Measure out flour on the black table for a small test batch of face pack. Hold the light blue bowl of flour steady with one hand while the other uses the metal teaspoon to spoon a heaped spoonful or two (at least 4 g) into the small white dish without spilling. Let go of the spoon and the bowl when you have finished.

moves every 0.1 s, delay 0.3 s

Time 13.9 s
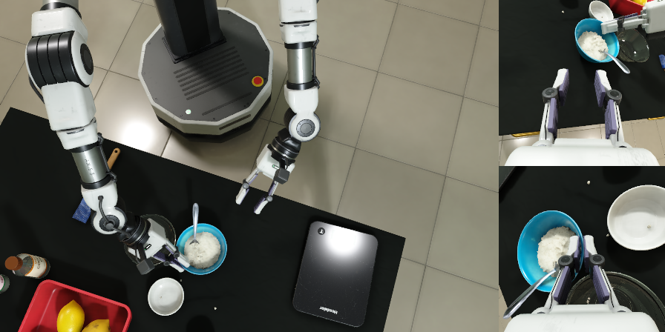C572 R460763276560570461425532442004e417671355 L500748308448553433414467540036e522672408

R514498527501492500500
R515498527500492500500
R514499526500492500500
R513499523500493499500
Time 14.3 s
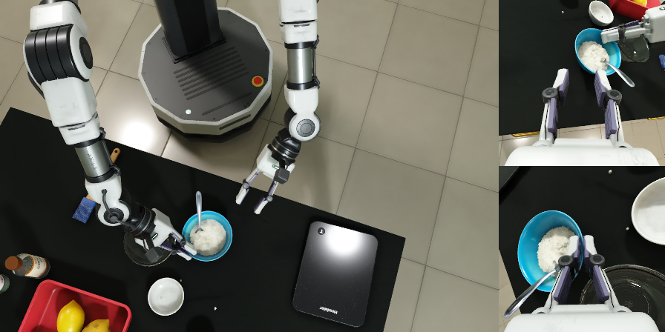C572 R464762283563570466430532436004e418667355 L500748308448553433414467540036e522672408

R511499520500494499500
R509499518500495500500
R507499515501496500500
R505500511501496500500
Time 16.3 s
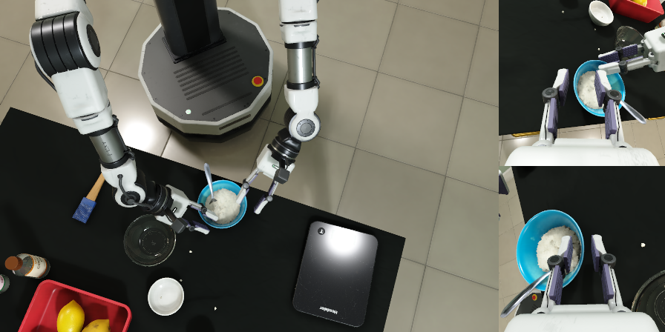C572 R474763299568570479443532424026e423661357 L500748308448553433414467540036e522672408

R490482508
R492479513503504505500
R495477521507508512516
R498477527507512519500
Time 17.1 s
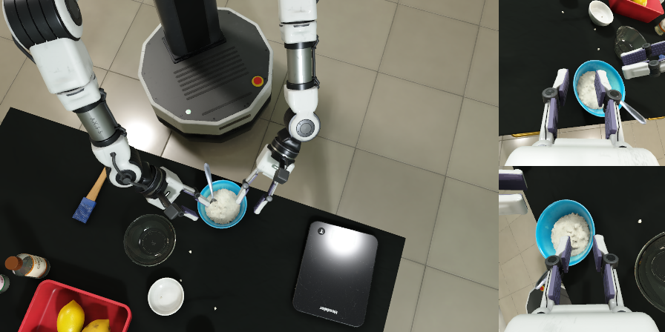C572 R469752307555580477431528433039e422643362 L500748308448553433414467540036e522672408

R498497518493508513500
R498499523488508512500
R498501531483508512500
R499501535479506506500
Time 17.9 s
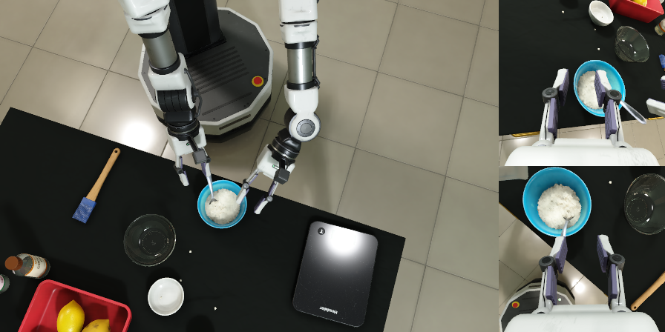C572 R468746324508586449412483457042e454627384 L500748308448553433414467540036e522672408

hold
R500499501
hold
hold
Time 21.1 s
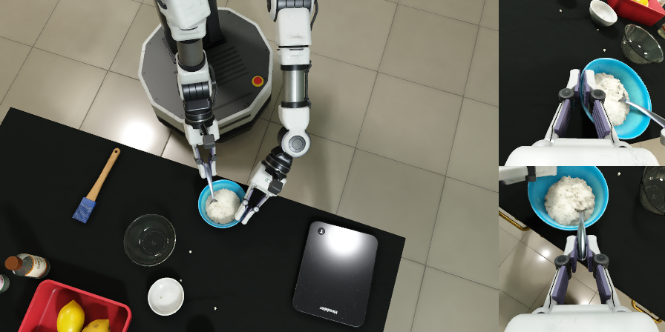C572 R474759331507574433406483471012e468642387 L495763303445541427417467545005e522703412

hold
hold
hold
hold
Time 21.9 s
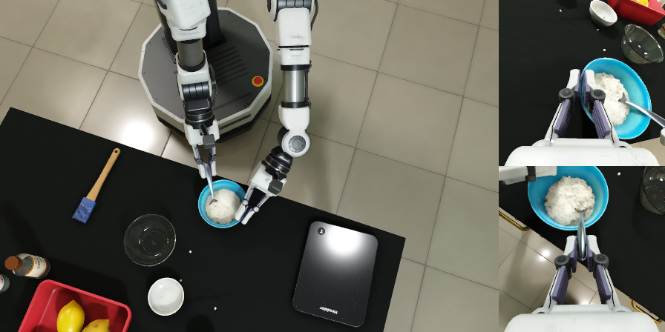C572 R474759331507573433406483471012e468642387 L495763303445541427417467545005e522702412

hold
hold
hold
hold
hold
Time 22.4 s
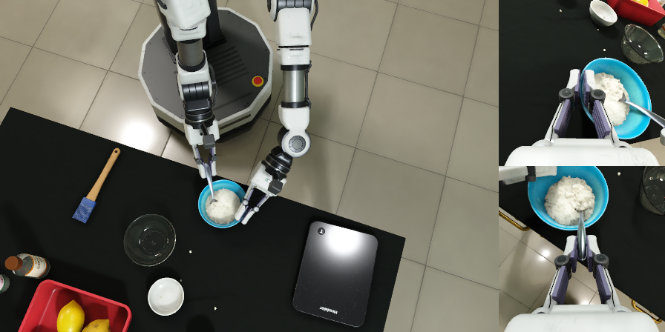C572 R474759331507573433406483471012e468642387 L495763303445541427417467545005e522702412

hold
hold
hold
hold
R501499502
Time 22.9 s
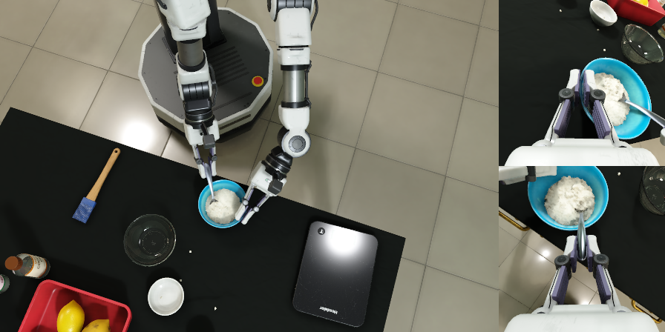C572 R474759331507574433406483471012e468642387 L495763303445541427417467545005e522702412

R503499502500499499500
R505499502500499497500
R506499501500499495500
R505500500499500494500
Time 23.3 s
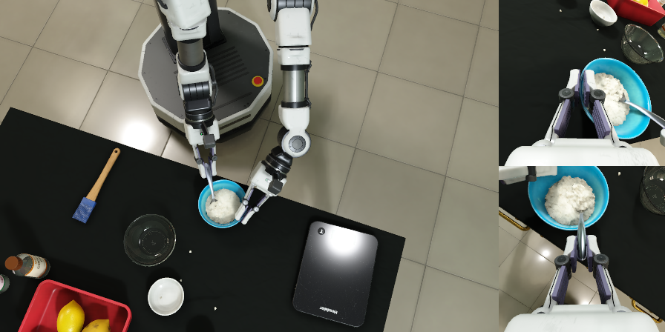C572 R474759331507574433406483471012e468642387 L495763303445541427417467545005e522702412

R504500499499501493500
R503500498496502491500
R501500497493503489500
R500500498491503489500
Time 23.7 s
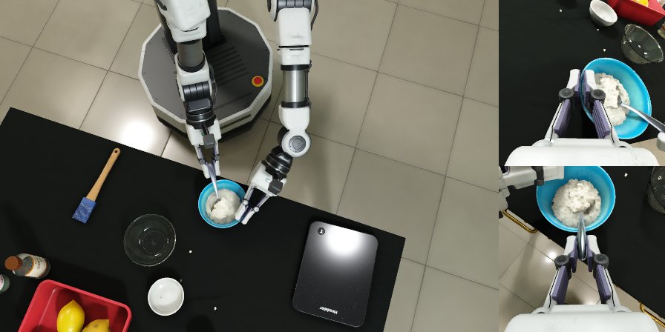C572 R476759331513572432405489471012e468643386 L495763303445541427417467545005e522702412

R499499500490502491500
R499497503490501494500
R499494505490501496500
R499493505491501497500
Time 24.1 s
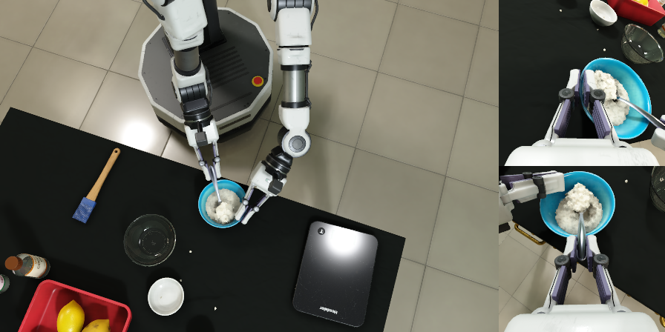C572 R477760329520563425403501475012e467647383 L495763303445541427417467545005e522702412

R499493506491500498500
R499492506492500499500
R499492506493500499500
R499494504495500499500
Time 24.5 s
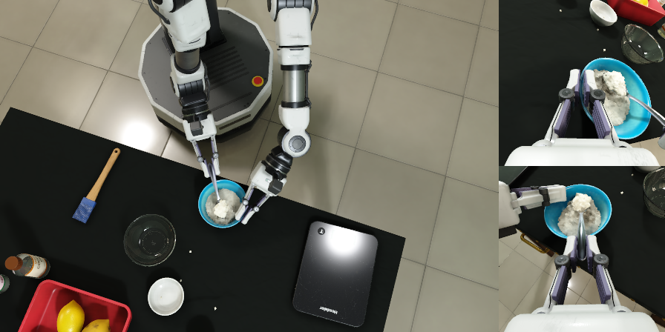C572 R476758331522551417403503476012e469651384 L496763303445541427417467545005e522702412

R499496503496500499500
hold
hold
hold
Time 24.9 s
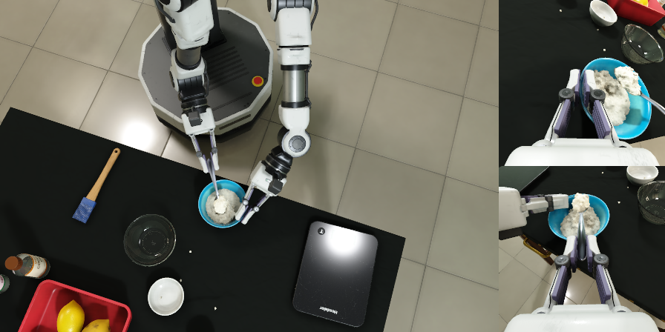C572 R476755332523544413403502475012e471653385 L496763303445541427417467545005e522702412

hold
hold
R499499498
R497498494500501500500
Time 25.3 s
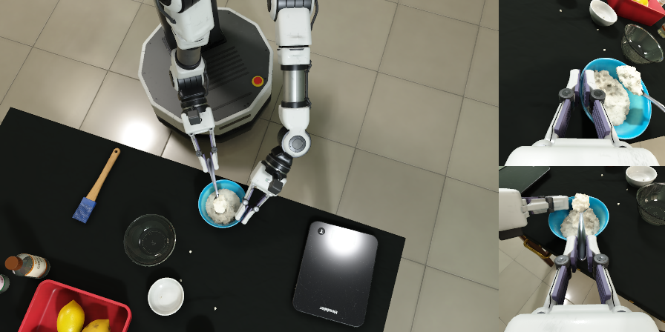C572 R476755333523543413403502475012e471654385 L495763303445541427417467545005e522702412

R495498489501503501500
R492497485501504501500
R490496480501505501500
R489496477501505501500
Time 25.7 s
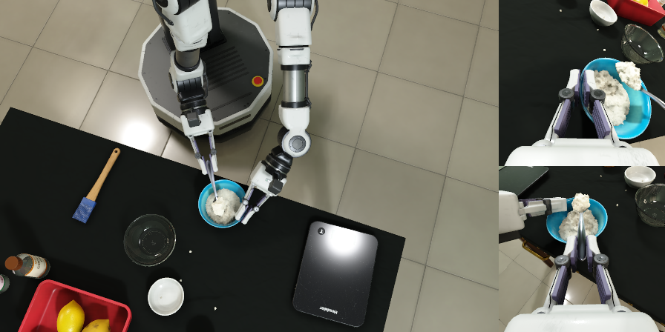C572 R475755331522543412403502476012e470653384 L496763303445541427417467545005e522702412

R487496474502506501500
R487496473502506500500
R487496473502506500500
R487496473502505500500
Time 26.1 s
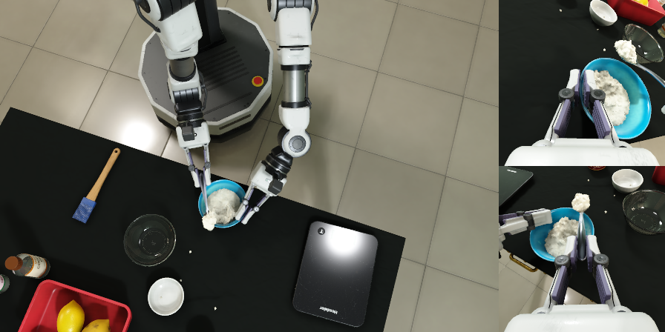C572 R471754321515545412401501483012e465651380 L496763303445541427417467545005e522702412

R486498472502505499500
R485500471501506498500
R483502468501506498500
R482504465501506498500
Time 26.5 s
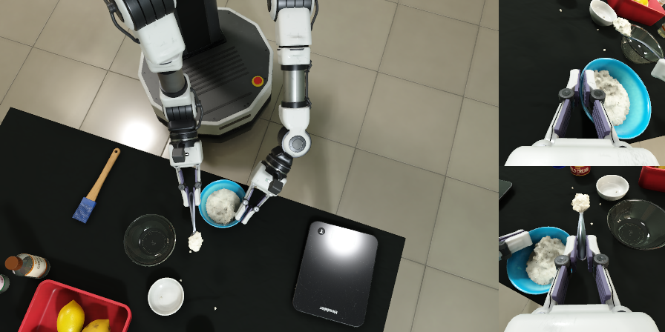C572 R465753309509548413400501491012e456650374 L496763303445541427417467545005e522702412

R481506465501505498500
R482506466500505498500
R484505471501503500500
R486504476502502502500
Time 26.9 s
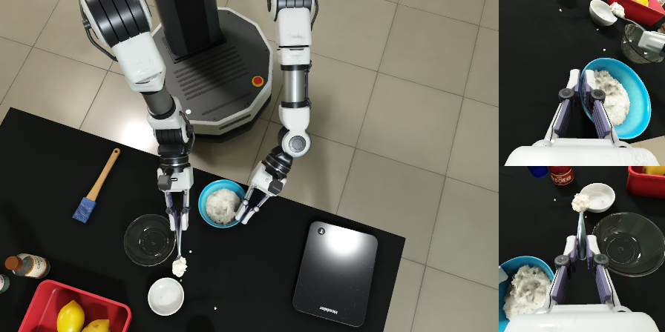C572 R458755295503550413400505500012e446652367 L496763303445541428417467545005e522702412

R489502485504499504500
R493499492505497507500
R494495496506493513500
R494494497508489519500
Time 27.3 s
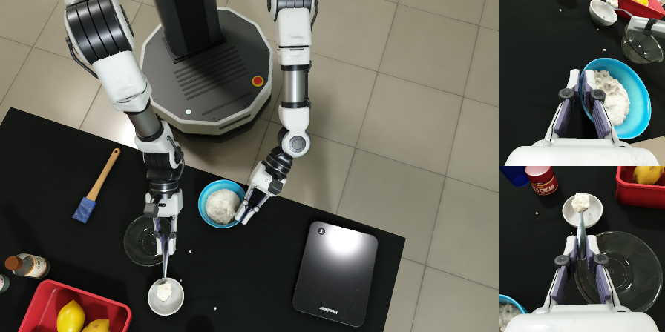C572 R451757283499552415400504504012e438658362 L495763303445541428417467545005e522702412

R494493498509486523500
R494492498509484524500
R493492498509481525500
R493493497508479524500
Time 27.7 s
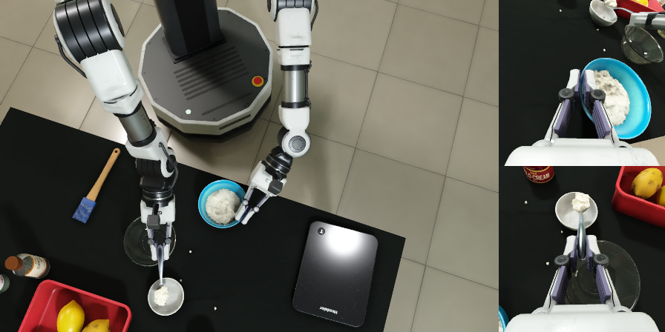C572 R448756280497560420402483491012e435656361 L495763303445541427417467545005e522702412

R493493497507479523500
R493494497505479522500
R495495498502480521500
R496496499500481521500
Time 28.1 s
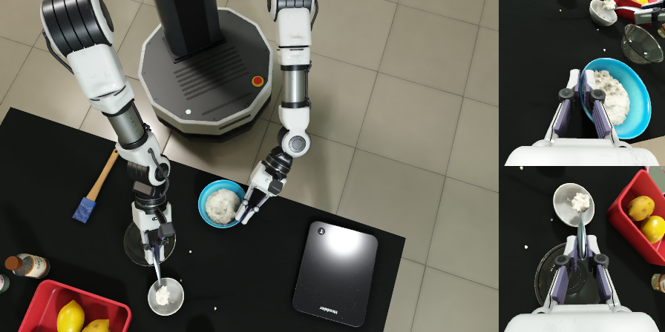C572 R445754279495568427419454462012e431652361 L495763303445541427417467545005e522702412

R497497500499481521500
R497497500499481521500
R497497499498481521500
R498497499498481521500
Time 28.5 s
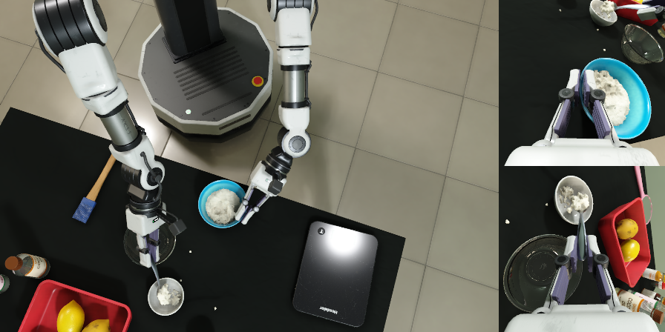C572 R443752277495569428450436442012e429651361 L495763303445541427417467545005e522702412

R499498500498484518500
R500498500498487515500
R500498500498490512500
R500498501499493508500
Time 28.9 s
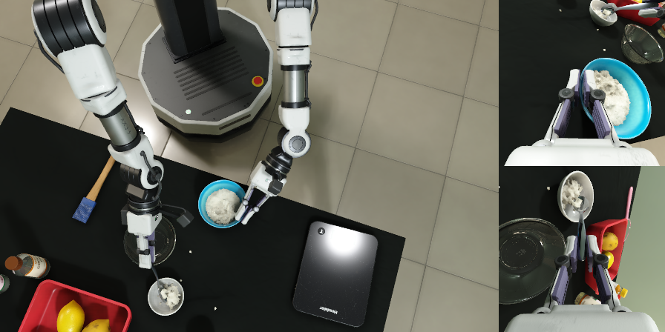C572 R442751276494566425489425434012e429651361 L495763303445541427417467545005e522702412

hold
hold
hold
hold
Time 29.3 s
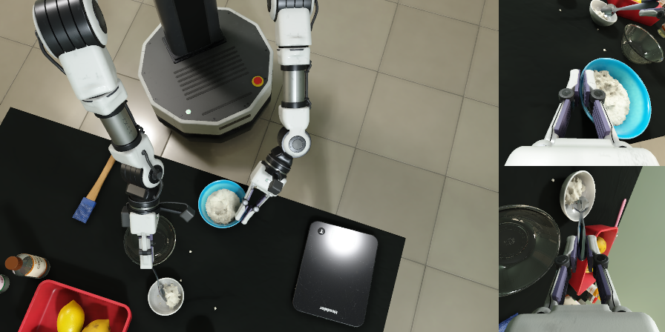C572 R442751276494564424509424436012e429651360 L495763303445541427417467545005e522702412

hold
R503490509503500497500
R507480518508500492500
R511471528514500485500
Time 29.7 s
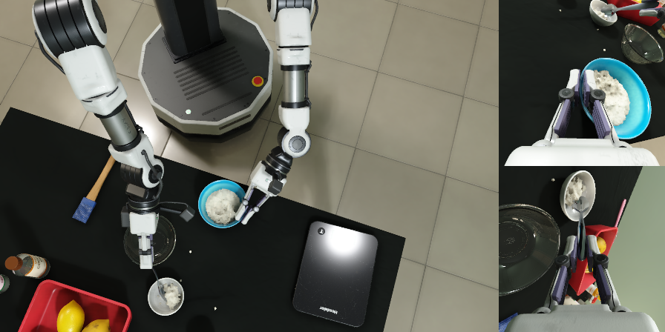C572 R442751276495564424509424435012e429651360 L495763303445541427417467545005e522702412

R513469536518499480500
R514476540521499478500
R515487542523499478500
R517496544525498477500
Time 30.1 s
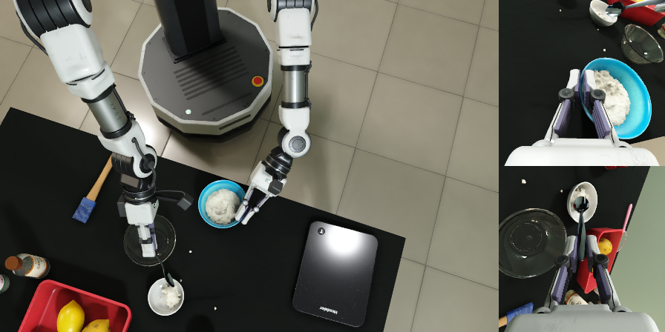C572 R445745282502572430500430428012e426641363 L495763303445541427417467545005e522702412

R518502546526498476500
R518505545526498477500
R517508542525498480500
R514509532520499485500
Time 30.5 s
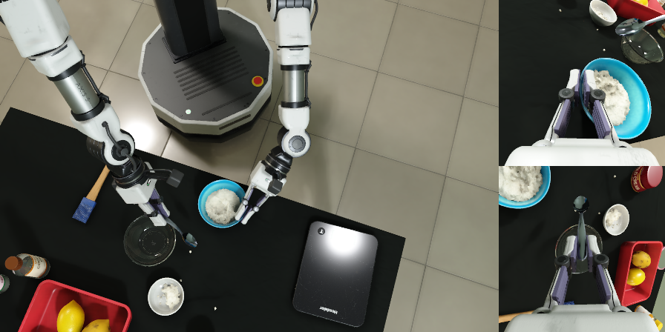C572 R452738300531586459482463409012e416629367 L495763303445541427417467545005e522702412

R510509521514501489500
R506513511508501494500
R504518505
R503522501501500500500
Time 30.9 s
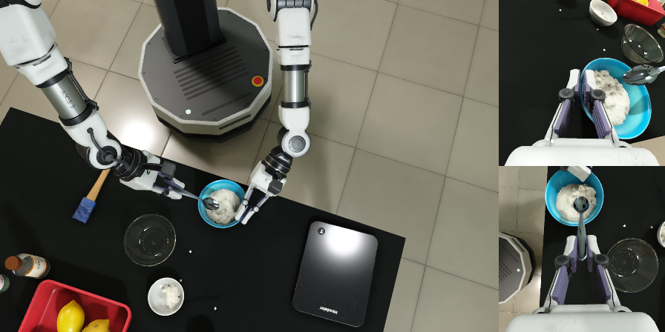C572 R458742314553583486478498402012e410632365 L495763303445541428417467545005e522702412

R502523500
R502520501499499500500
R502514501498499499500
R503509501498500497500
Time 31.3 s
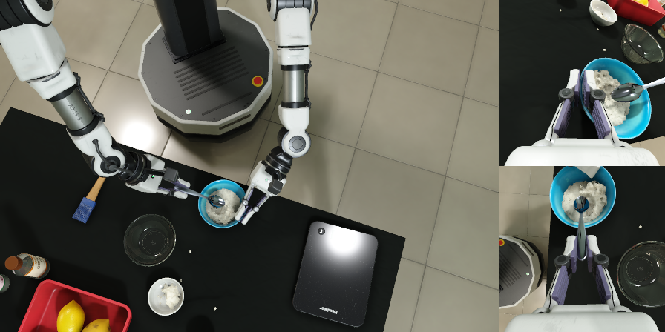C572 R460750316556582491478504403012e412638362 L495763303445541427417467545005e522702412

R504507501498501494500
R505507501498500492500
R506507501498500491500
R506506500498500491500
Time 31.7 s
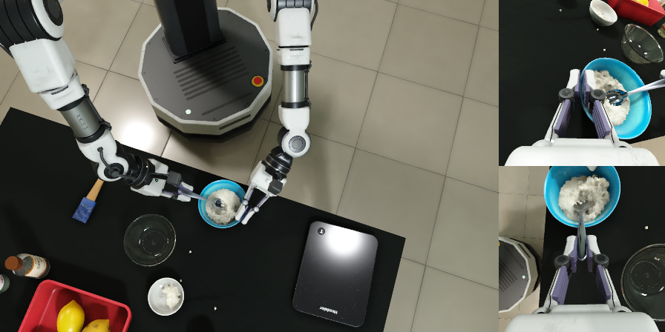C572 R461756315558580489478503402012e414644360 L495763303445541427417467545005e522702412

R505505500498500491500
R504502501497500490500
R504500501497500489500
R502498501498500489500
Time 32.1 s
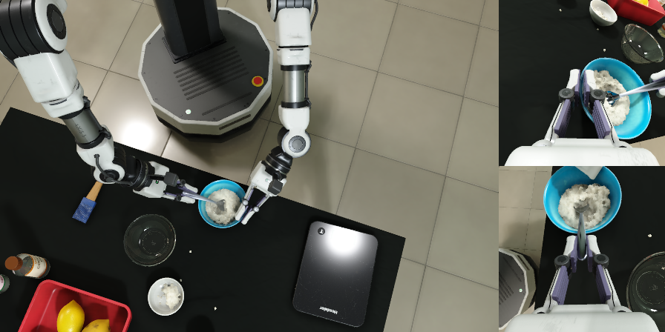C572 R463759315568572487479503402012e413649358 L495763303445541428417467545005e522702412

R500497502498500490500
R497495502498500491500
R496494502498499491500
R496493502498499492500
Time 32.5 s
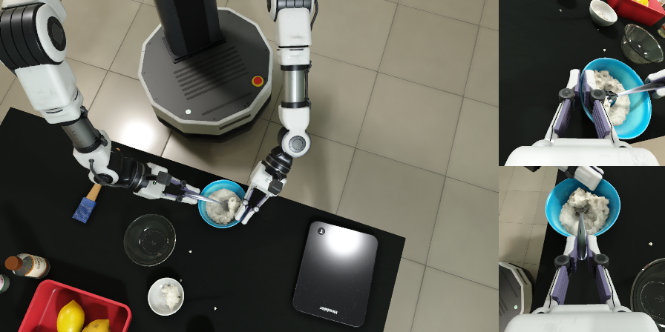C572 R464760315578561485479502402012e411655357 L495763303445541427417467545005e522702412

R496493502498500492500
R496492502499501493500
R496493503499500494500
R497494503499500496500
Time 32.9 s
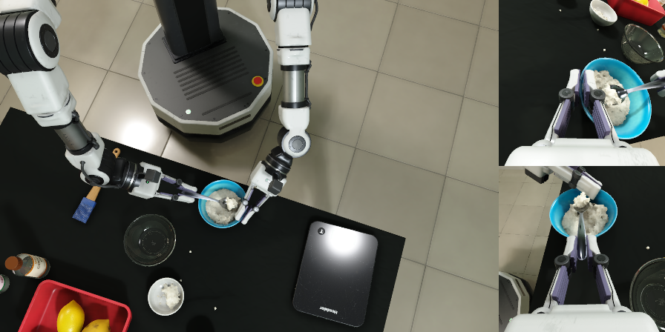C572 R463758315584552484480502402012e407658356 L495763303445541427417467545005e522702412

R498496502499500497500
hold
hold
hold
